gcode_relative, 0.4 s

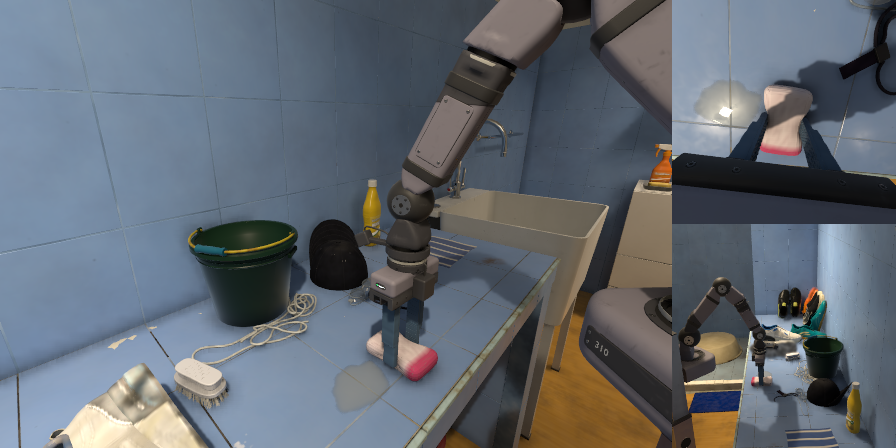R 339 -207 22, 0 -1 -100, -73 -68 0, 53. Camera 448 265 409, 1 -95 -30, -100 0 -2

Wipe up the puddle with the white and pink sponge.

G91 G1 X33.4 Y31.1 Z0.1 A0.0 B0.0 C0.0 S51.5
